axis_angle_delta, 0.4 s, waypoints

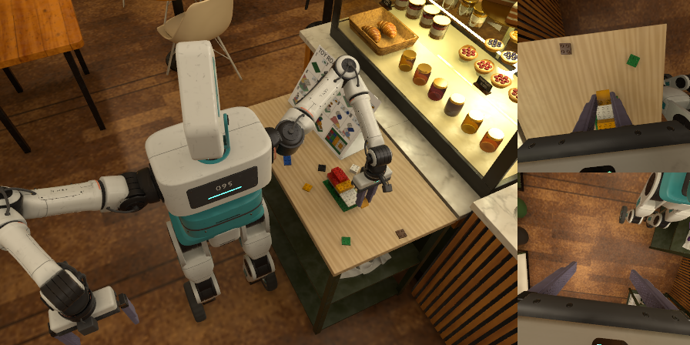R 368 -392 1149, 0 0 -100, 0 100 0, 128. L 184 500 893, -1 0 -100, 3 -100 0, 31. Base. Camera 783 -155 2146, -56 23 -80, 40 92 -2

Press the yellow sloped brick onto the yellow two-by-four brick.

right position: -0.2 0.0 0.1; rotation: -0.06 -1.00 0.02 0.3
left position: -0.1 0.0 0.0; rotation: 0.00 -1.00 0.08 0.3; gripper: 0.0
base: -9.4 0.0 -0.1
